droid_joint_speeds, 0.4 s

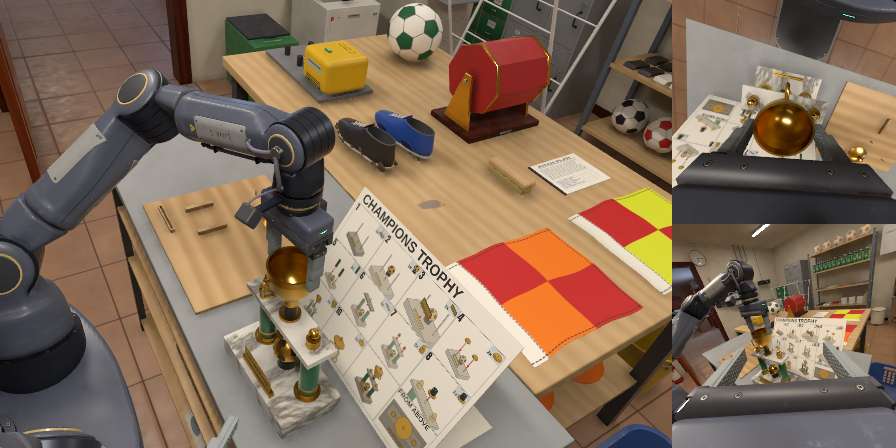R joints 19 -18 -45 120 58 92 64, 284 -344 357, 75 66 -7, 65 -75 -12, 110. L joints -9 53 67 69 125 -104 -101, 445 -53 288, 0 -1 -100, -20 98 -1, 84. Torso joints 539. Base. Camera 155 -562 876, 44 62 -65, 86 -50 10

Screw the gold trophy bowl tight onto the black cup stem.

[0.00, 0.01, -0.01, 0.01, 0.00, 0.00, -0.02, 0.00, 0.03, 0.09, 0.14, -0.01, -0.11, -0.08, -2.18, 0.12, 0.004, 0.000, 0.000, 0.000]
